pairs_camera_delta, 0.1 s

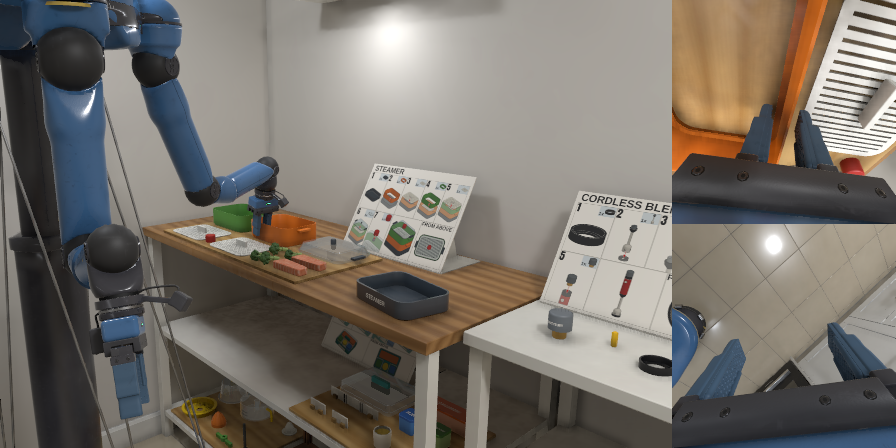R -289 256 874, 17 98 -8, 21 -12 -97, 94. L -254 22 2060, -13 92 37, -75 15 -64, 28. Base. Camera 530, 0 -97 -22

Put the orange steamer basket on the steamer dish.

R: position x=+0 y=+0 z=+0 | L: position x=+0 y=+0 z=+0 rotation rx=+0.1 ry=+0.0 rz=-0.1 grip=-28 | base forward=+0 left=+0 turn_left=+0.0
